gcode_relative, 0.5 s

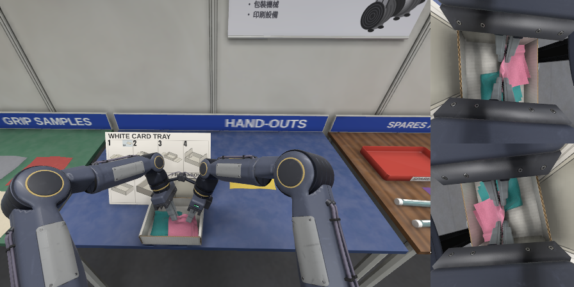R 483 94 844, -23 38 -89, 94 -13 -30, 3. L 491 153 843, -33 -30 -90, -95 13 30, 3. Base. Camera 61 1 1512, 80 0 -61, 0 -100 0

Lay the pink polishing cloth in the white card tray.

T1 G91 G1 X15.7 Y0.2 Z-2.4 A-0.4 B-4.2 C0.2 S1.1
T2 G91 G1 X15.6 Y0.3 Z-2.5 A-0.5 B-4.1 C0.1 S0.9
